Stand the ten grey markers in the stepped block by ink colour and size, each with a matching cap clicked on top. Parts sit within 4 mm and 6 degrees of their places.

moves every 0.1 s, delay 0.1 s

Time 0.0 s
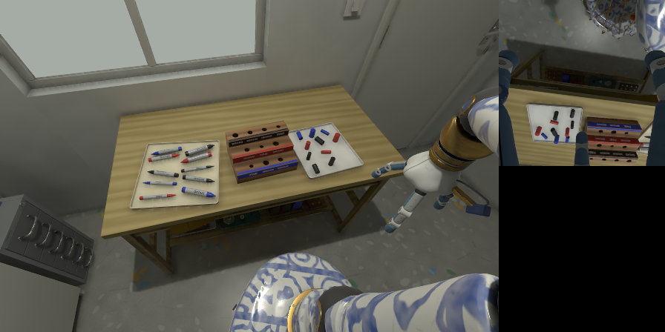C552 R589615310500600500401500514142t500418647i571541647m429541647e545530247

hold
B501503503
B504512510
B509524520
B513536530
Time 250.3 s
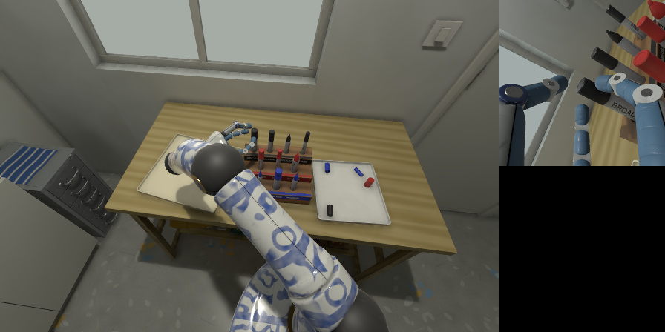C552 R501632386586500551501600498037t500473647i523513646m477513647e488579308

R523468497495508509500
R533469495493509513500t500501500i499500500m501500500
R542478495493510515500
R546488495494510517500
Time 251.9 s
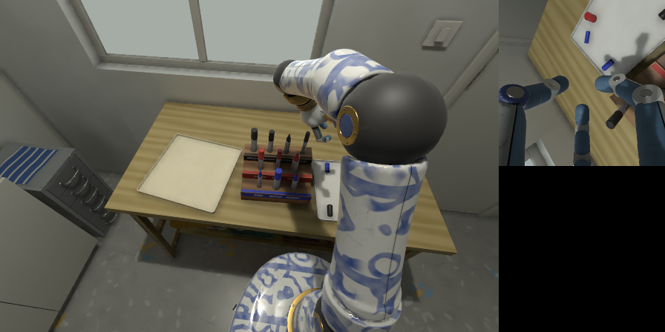C552 R569620375557581514418557505035t500474647i522513646m478513647e541539292

R547526494502509517500
R545533494502509516500
R545538493501510516500
R544539494500511515500
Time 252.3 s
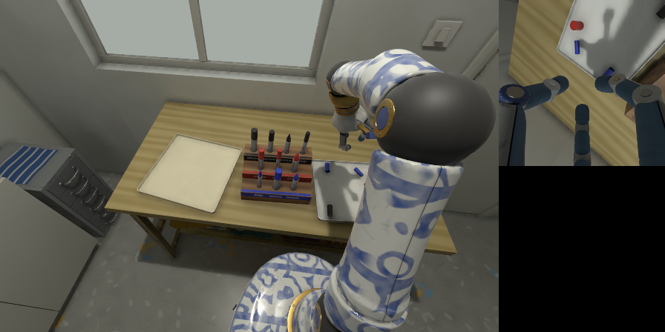C552 R587632372538592510409536518035t500474647i522513646m478513647e552541295

R543540494499511515500
R542540494499511514500
R542540494499511514500
R541541494499511514500
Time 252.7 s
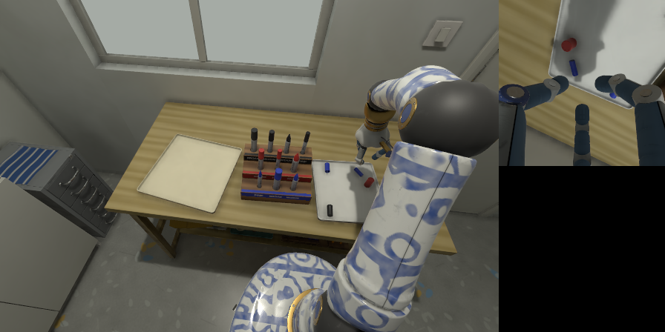C552 R605649369519598503407517533035t500474647i522513646m478513647e567550302

R535539495499511513500
R525534496499511511500
R513524498499507507500
R506515499500503504500
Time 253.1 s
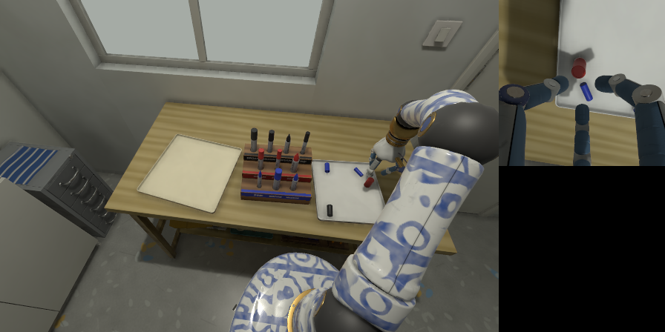C552 R617664367502600500412502547035t500474647i522513646m478513647e580561307

R501507500
hold
hold
hold
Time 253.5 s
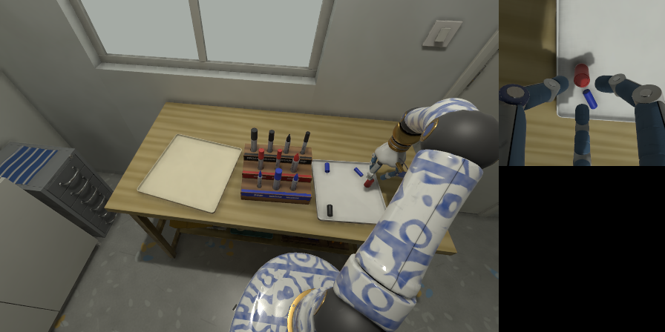C552 R618667367499600500412500548035t500474647i522513646m478513647e582563308

R500507500
R501515501
R501520502
R500520501
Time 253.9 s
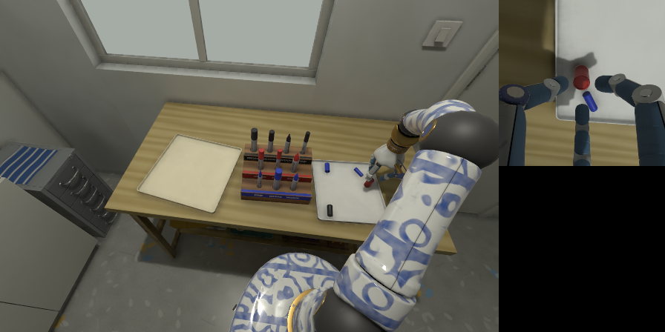C552 R618672367499600500412500548035t500474647i522513646m478513647e583565309

R500517501
R500514500
R500508500
hold
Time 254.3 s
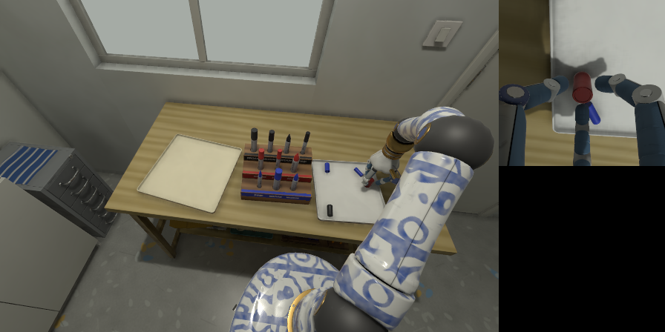C552 R618678367499600500412500548035t500474647i522513646m478513647e584568311

hold
Rt500503500i498499500m503498500
Rt500505500i496498500m505497500
Rt500505500m505497500
Rt500505500i496498500m505497500
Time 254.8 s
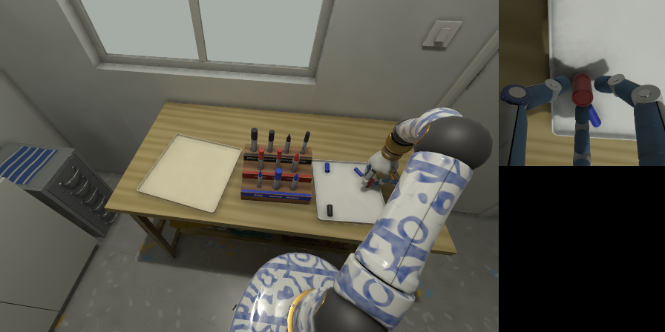C552 R618678368500600500412500548027t500479647i519511646m482511647e584568311

Rt500505500i496498500m505497500
Rt500505500i496498500m505497499
Rt500505500i496498500m505496499
Rt500503498i497498498m504497497
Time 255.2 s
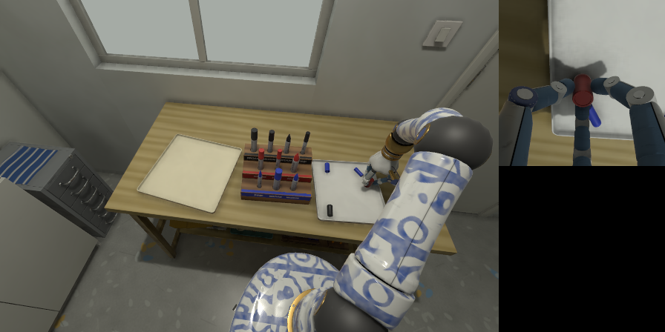C552 R618678368500600500412500548020t500483647i517510647m485509647e584568311

Rt500506496i492495495m509495495
Rt500510495i488492493m513492493
Ri488493494
hold
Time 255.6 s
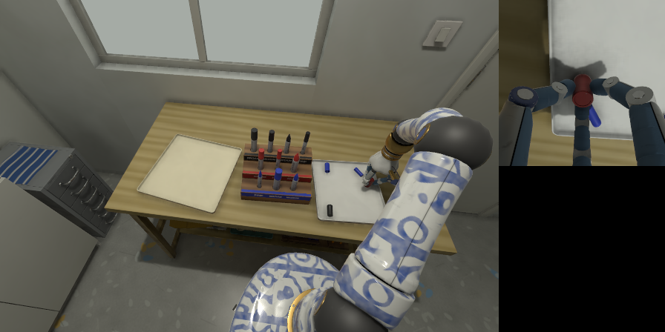C552 R618678368500600500412500548018t500483646i516509646m486508646e584568311

hold
hold
R500495500
R500488500
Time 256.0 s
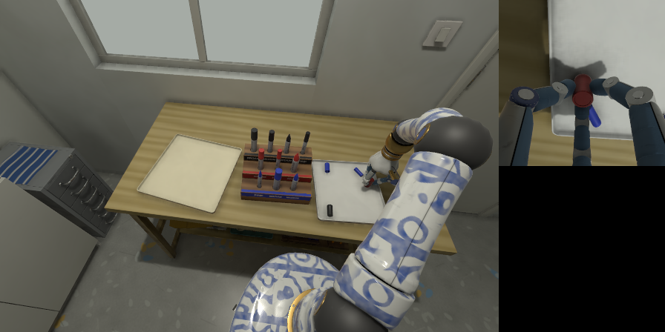C552 R618677367500600500412500548018t500483646i516509646m486508647e584568311

R498478500
R495468500
R485461500
R475458501
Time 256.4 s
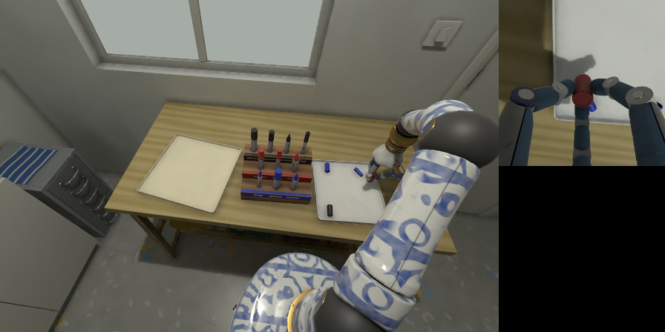C552 R615665368500600500412500548018t500483646i516509646m486508647e580561307

R466459502
R460461502
R459463502
R458464502
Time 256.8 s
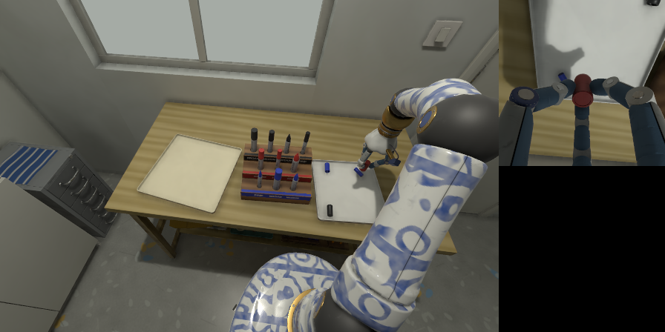C552 R600649369500600501412500548018t500483646i516509646m486508647e570551302

R457464502
R457464502
R456467502
R454472502
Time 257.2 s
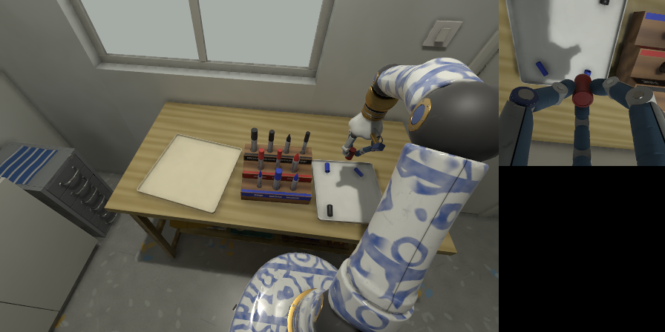C552 R582634370500600501412500548018t500483646i516509646m486508647e561544296

R450480502
R448487502
R447494502
R448499502499500500500
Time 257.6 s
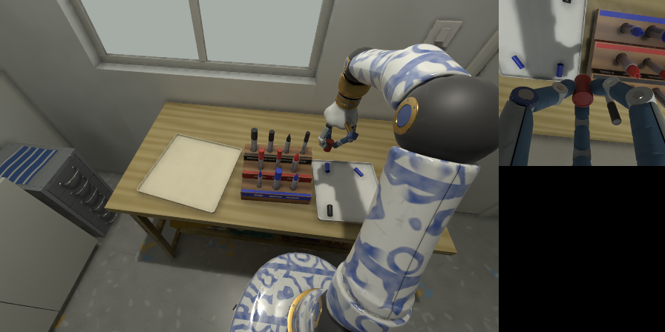C552 R561628371500600500412500548018t500483646i516509646m486508647e553540294

R453503502i490493495m512494494
R461504502
R475504501
R486504500
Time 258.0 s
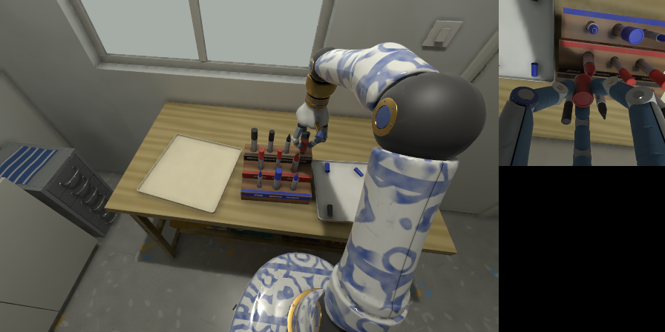C552 R544630371501600500412501548018t500484646i516509646m487509647e548541295

hold
R499501500
hold
hold
R501503500
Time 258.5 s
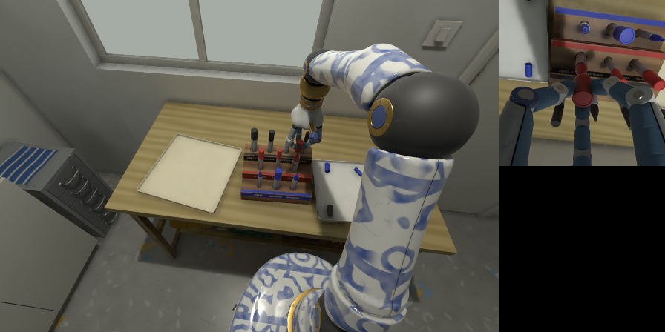C552 R543631371500600500412500548018t500484646i516509646m487509647e547541295

R502507500
R502510500
R501511500
R500511500
